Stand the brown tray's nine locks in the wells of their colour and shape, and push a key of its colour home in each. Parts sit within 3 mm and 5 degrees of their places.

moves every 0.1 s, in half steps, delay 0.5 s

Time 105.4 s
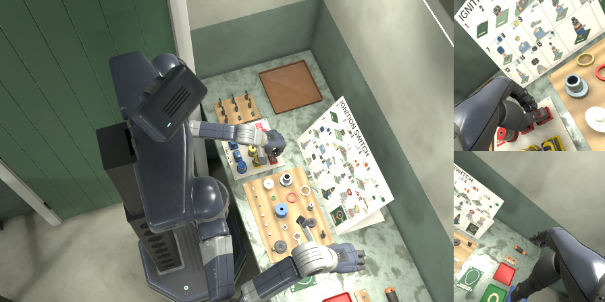C565 R571847334500600500596500530096t515488623i521606624m504606625r487607622l472604602e497847296 L539940461501600501406501466001t515462624i523447626m506446625r490457556l478458550e438905469

hold
hold
L497500500
Lt501492498i499504499m500503499
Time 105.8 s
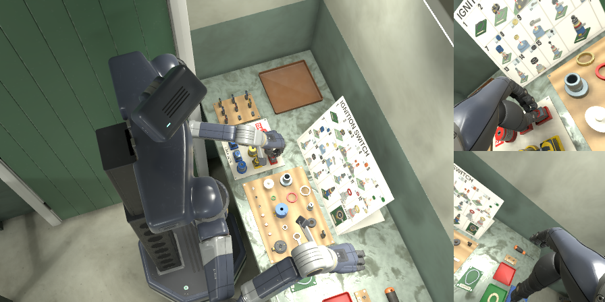C565 R571847334500600500596500530096t515488623i521606624m504606625r487607622l472604602e497847296 L539941461501600501406501466001t515463624i523447626m506446625r490457556l478458550e438905469

L499498502t500497499i500502499m500501499
L499498502t500501500i500499500m500499500
L499498502t500502500i500498500m500498500
Lt500503500i500497500m500497500
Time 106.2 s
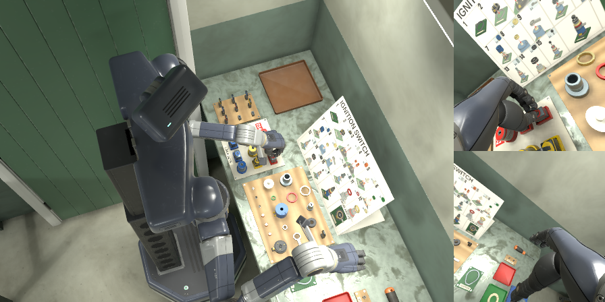C565 R571847334500600500596500530096t515488623i521606624m504606625r487607622l472604602e497847296 L539941461501600501406501466001t515463624i523447626m506446625r490457556l478458550e438905469

L497494500t500504500i500496500m500496500
L497490500t500507500i500490500m500492500r500502504l500502504
L499480502t501505500r500501504l500501503
L499468504r500502507l501502505
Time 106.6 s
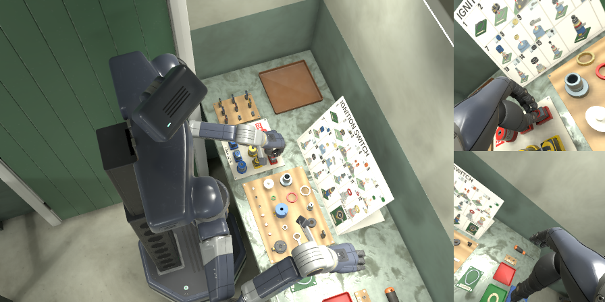C565 R571847334500600500596500530096t515488623i521606624m504606625r487607622l472604602e497847296 L539941461501600501406501466004t514464624i524446626m506445625r490457556l478458550e438905469

L499462517r500500504l501501502
L494460534r500500504l500500502
L475462560r500500502l500500502
L452466580r500500502
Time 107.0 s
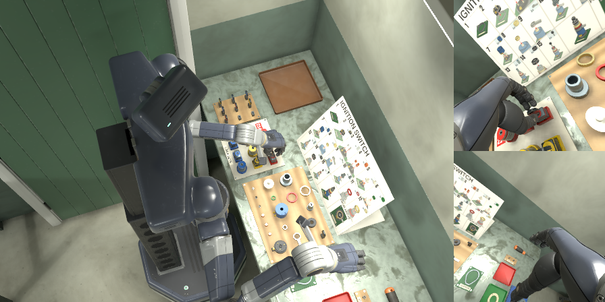C565 R571847334500600500596500530096t515488623i521606624m504606625r487607622l472604602e497847296 L539940461501600501406501466016t514470624i523439626m506438625r490458558l478459553e438905469

L430476588r500500502
L419484589500502500500l500500502
L413494586r500501501e434476473
L410502581500502500500l501500501e437472469
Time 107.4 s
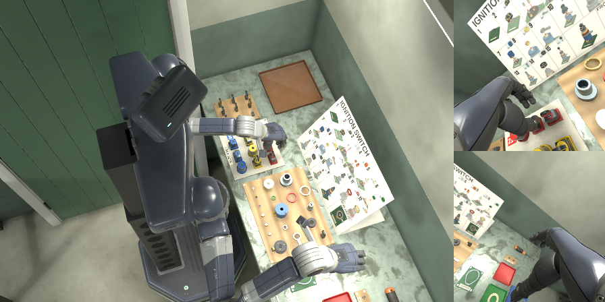C565 R571847334500600500596500530096t515488623i521606624m504606625r487607622l472604602e497847296 L537930468501600501406501466021t515472624i523435626m506436625r490459564l478460556e438905468

L407512575l501500501e438466465
L405522568
L409536554502502501500
L418548538
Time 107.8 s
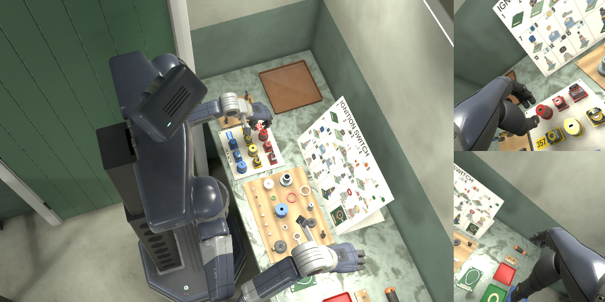C565 R571847334500600500596500530096t515488623i521606624m504606625r487607622l472604602e497847296 L523926485501600500406501466021t515472624i523435626m506436625r490459566l478460558e428903464

L440552517
L467548501
L487544497499502502500
L496536499
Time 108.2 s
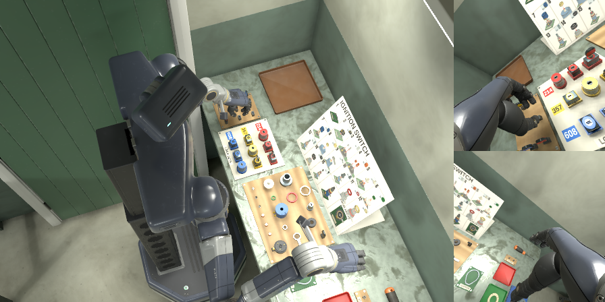C565 R571847334500600500596500530096t515488623i521606624m504606625r487607622l472604602e497847296 L503930501501600500406501467021t515472624i523435626m506436625r490460566l479460559e413895456

L500520500
hold
hold
hold
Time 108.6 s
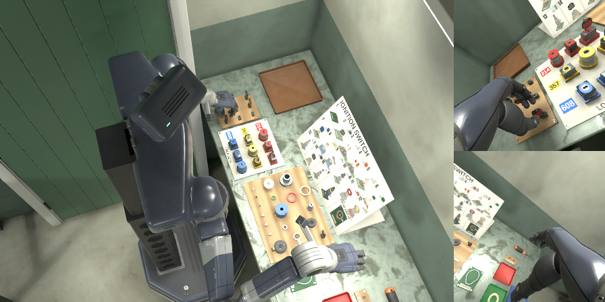C565 R571847334500600500596500530096t515488623i521606624m504606625r487607622l472604602e497847296 L492941504500600501405501468021t515472624i523435626m506436625r490460566l479460560e404888452

Lt500495500i500506500m501504500
hold
Lt500495500i500506499m500504500
L499502502t500496500i500506499m500505500
Lt500496500i500505500
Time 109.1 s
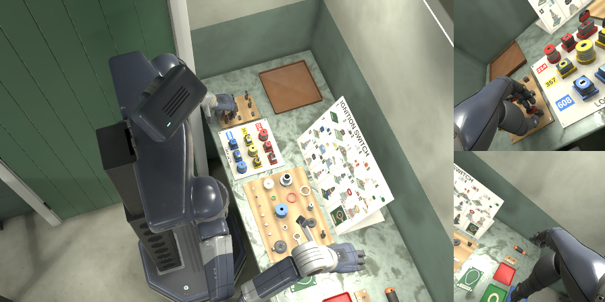C565 R571847334500600500596500530096t515488623i521606624m504606625r487607622l472604602e497847296 L492944503500600500405500469021t515472624i523435626m506436625r490460566l479460560e404888453

Lt500496500i500504500m500505500
Lt500496500i500505500m500505500
Lt500499500i500501500m500505500
L499500502t500498499i500501499m500501499
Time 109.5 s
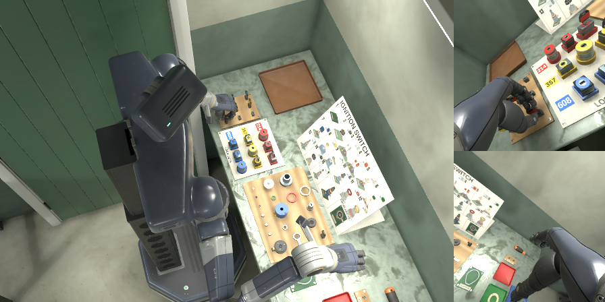C565 R571847334500600500596500530096t515488623i521606624m504606625r487607622l472604602e497847296 L492944503500600500405500469011t515467624i524442625m506440625r490460566l479460560e404888453

Lt500493497i499503498m499501498r500500499l500500499
Lt501488496i499505498m499503498r500500497l500500497
Lt501488496m499504498
Li499506498m500505498r500500497l501499497
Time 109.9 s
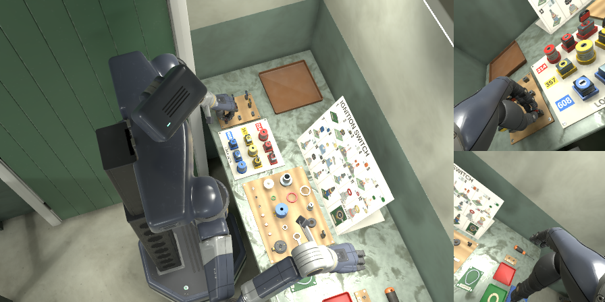C565 R571847334500600500596500530096t515488623i521606624m504606625r487607622l472604602e497847296 L492945503500600500405500469003t515464625i524446626m507445626r490460566l479460560e404888453

L499498502t501490497i498506498r500500497l501499498
L497486500l501499498
L500472500r500500497l500500498
L504464498
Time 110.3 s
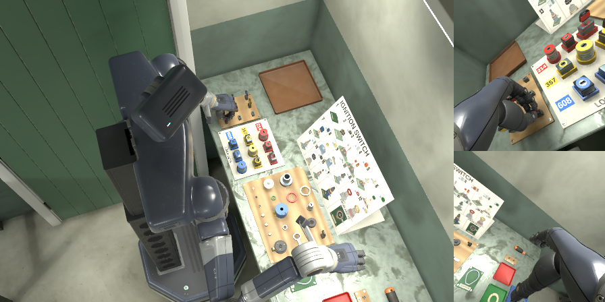C565 R571847334500600500596500530096t515488623i521606624m504606625r487607622l472604602e497847296 L492945503500600500405500469002t515462624i524446625m506445625r490460564l478460558e404888453

L513462490r500499497l500500498
L536468476500500497500
L559474461r500499498l500499498
L576476452
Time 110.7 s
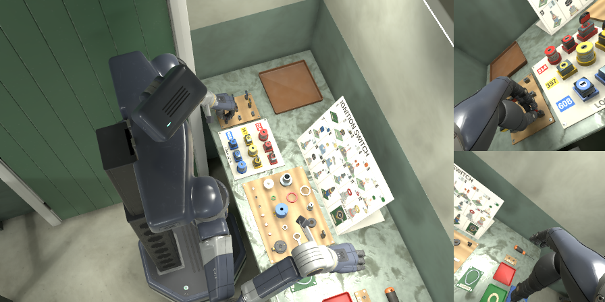C565 R571847334500600500596500530096t515488623i521606624m504606625r487607622l472604602e497847296 L492942503500600500405500469002t515462624i523446625m506445625r490460561l479459555e404888453

L586476445501498498500
L590480440r500499499
L590484440500500497500
L582488447501500496500
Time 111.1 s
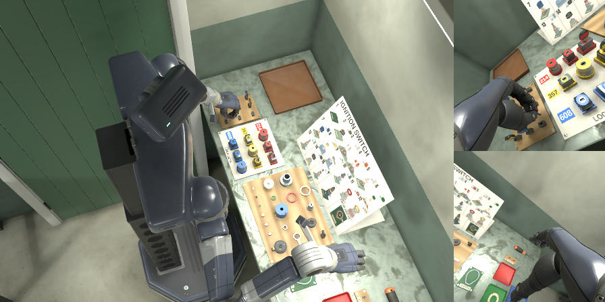C565 R571847334500600500596500530096t515488623i521606624m504606625r487607622l472604602e497847296 L498935499501600500405501469002t515462624i523446625m506445625r490459558l479459553e406890453

L569492453r499499499
L550498466
L531502479
L511502491
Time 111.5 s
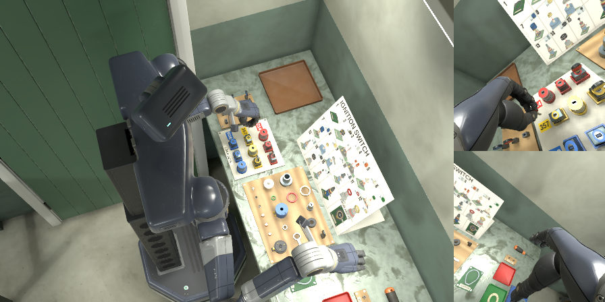C565 R571847334500600500596500530096t515488623i521606624m504606625r487607622l472604602e497847296 L518931487502600501405502468002t515462624i523446625m506445625r490458557l478458551e417898458

L501500498500498497500
hold
L496500502500500500500
hold
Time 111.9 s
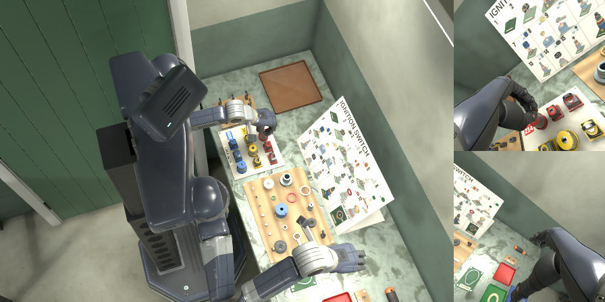C565 R571847334500600500596500530096t515488623i521606624m504606625r487607622l472604602e497847296 L533930477503600502405503468002t515462624i523446625m506445625r490458556l478458551e432904465

hold
L501504493499500502500
L503508487496500502500
L503512487496498502500
